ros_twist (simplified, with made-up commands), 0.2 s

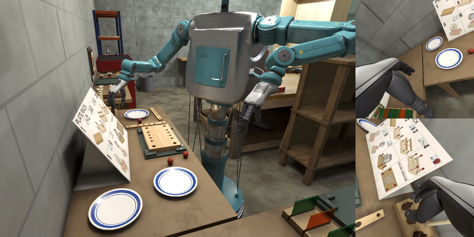R 457 -355 141, 0 0 -100, 100 5 0, 29, tips 15 25 124, 23 68 125, 6 69 125. L 402 369 243, 0 0 -100, -100 0 0, 96, tips 15 12 123, 21 -106 124, 4 -106 125. Base. Camera 1000 613 516, -67 -63 -39, -69 72 1

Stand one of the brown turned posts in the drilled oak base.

right_twist: {linear: {x: 0.055, y: -0.024, z: -0.035}, angular: {x: 0.00, y: -0.02, z: 0.02}}
right_gripper: {position: 0.035}
right_thumb: {thumb_x: -0.002, thumb_y: -0.022, thumb_z: 0.007}
right_index: {index_x: 0.003, index_y: 0.019, index_z: 0.003}
right_middle: {middle_x: 0.000, middle_y: 0.018, middle_z: 0.003}
left_twist: {linear: {x: 0.000, y: 0.000, z: 0.000}, angular: {x: 0.00, y: 0.00, z: 0.00}}
left_gripper: {position: 0.096}
left_thumb: {thumb_x: 0.000, thumb_y: 0.000, thumb_z: 0.000}
left_index: {index_x: 0.000, index_y: 0.000, index_z: 0.000}
left_middle: {middle_x: 0.000, middle_y: 0.000, middle_z: 0.000}
cmd_vel: {linear: {x: 0.000, y: 0.000}, angular: {z: 0.00}}
